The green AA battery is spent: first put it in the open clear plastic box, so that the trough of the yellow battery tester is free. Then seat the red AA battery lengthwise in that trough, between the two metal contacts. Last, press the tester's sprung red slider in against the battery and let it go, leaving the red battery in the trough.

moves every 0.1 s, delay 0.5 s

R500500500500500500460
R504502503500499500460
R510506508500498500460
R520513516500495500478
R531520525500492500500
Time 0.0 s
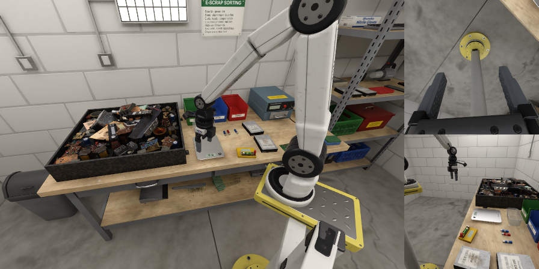C537 R501611378500600500556500583068

R540525532500490500500
R544528535500489500500
R546528536500489500500
R546528537500489500500
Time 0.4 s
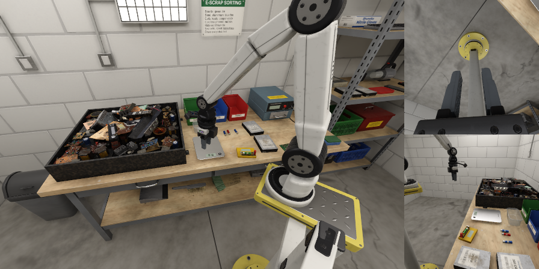C537 R504612380500600500554500584021

R545528537501489499500
R545529537501489499500
R546529537500488500500
R546528537500488500500
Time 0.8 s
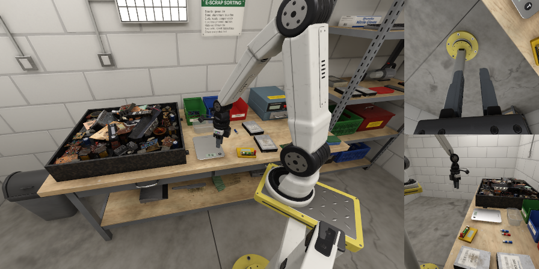C537 R520623393500600500541500591020

R545528537501489500500
R544529537501489499500
R539530532500490499500
R531532525500492500500
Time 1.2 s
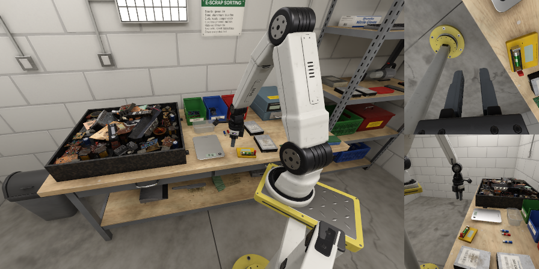C537 R540635408500600500527500596020

R520529516501495500500
R509522508
R502513503
hold
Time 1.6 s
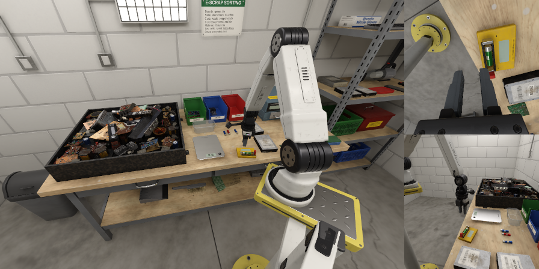C537 R558647423500600500510500599020

R500501500
hold
hold
R500503500
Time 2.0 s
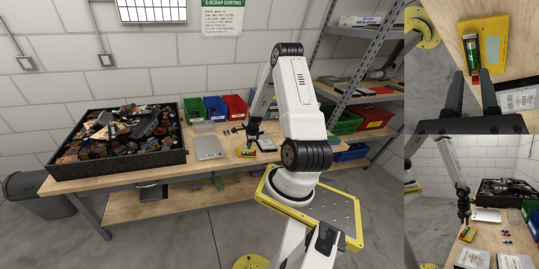C537 R566658429500600500504500600020

R500507500
R500514500
R500520500
R500522500
R500519500
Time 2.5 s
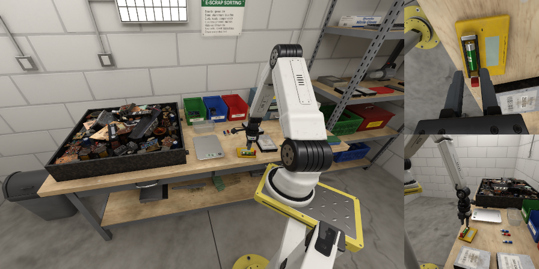C537 R566659429500600500504500600020

R500514500
R500509501
hold
R500501500
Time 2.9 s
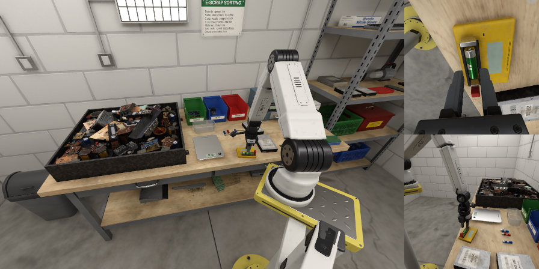C537 R566666429500600500504500600020

R500501500500500500480
hold
hold
hold
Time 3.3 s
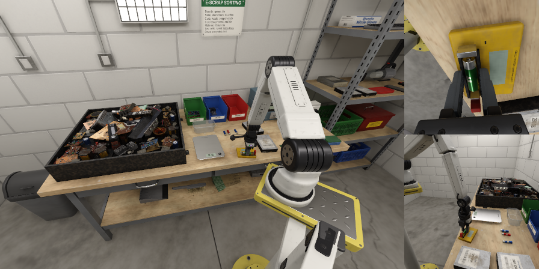C537 R566671429500600500504500600020

hold
hold
R500495499
R499488500
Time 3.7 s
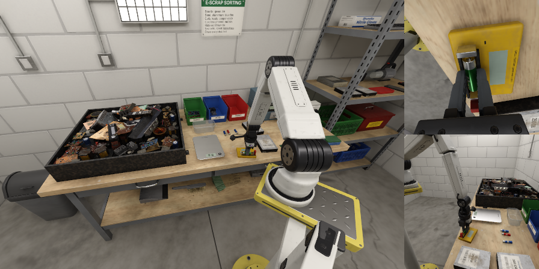C537 R566671429500600500504500600013

R497477504500502500500
R492470510501506501500
R482469522504513502500
R472473533506519503500
R464478543507524505500
R460482548507527506500
R458487550507528507500
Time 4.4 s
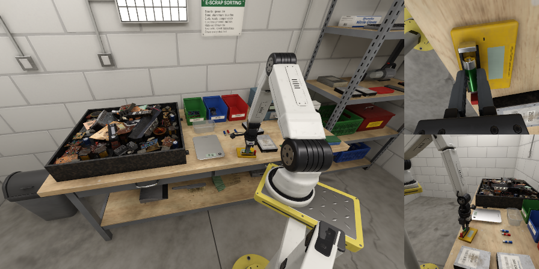C537 R565666430500600500505500600013

R457491550508529508500
R457495551508529509500
R457497551507528510500
R458500551506528511500
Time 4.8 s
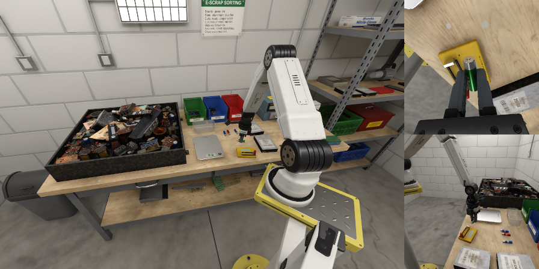C537 R555654443497600508531493595013

R459504550506528512500
R462507545505525512500
R466509541505522511500
R473509534504518509500
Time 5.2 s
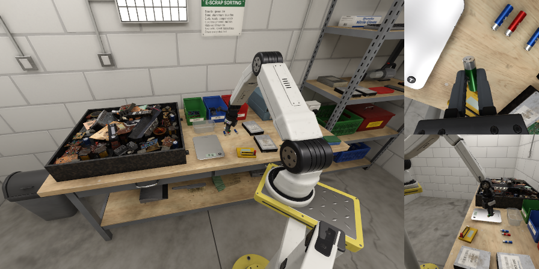C537 R537650464492597521567489573013

R480507524503513507500
R489504514502507504500
R495502506501503502500
R499500501
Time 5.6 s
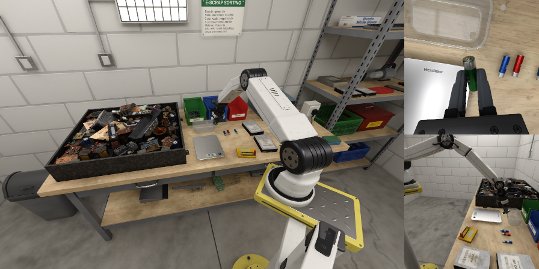C537 R519651484487593533591498541013

hold
hold
R501504500
R500509501
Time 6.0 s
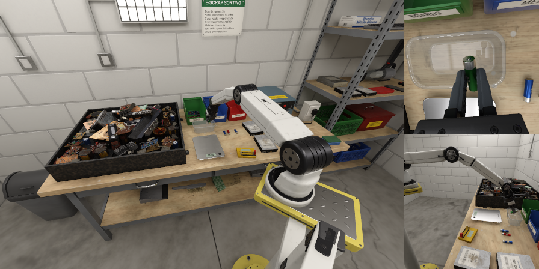C537 R511654495485590540597506523013

R500519502
R499528503
R499532502
R499528502
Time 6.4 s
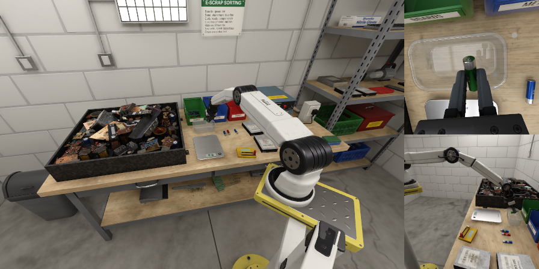C537 R510654495484590540597507522013

R499520501
R500513501500500500510
R500506500500500500506
R500502500
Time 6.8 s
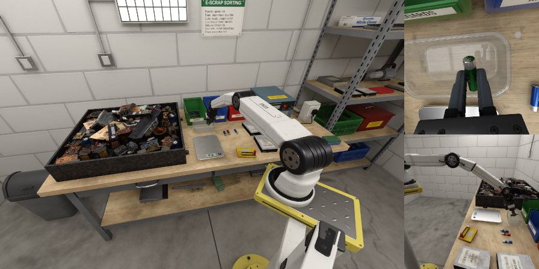C537 R510661496484590540597507522013

hold
hold
hold
hold
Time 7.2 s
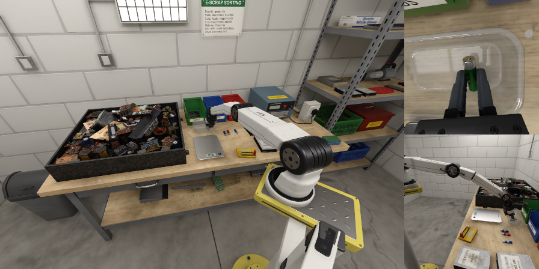C537 R510670497484590540597507522015

hold
hold
hold
hold
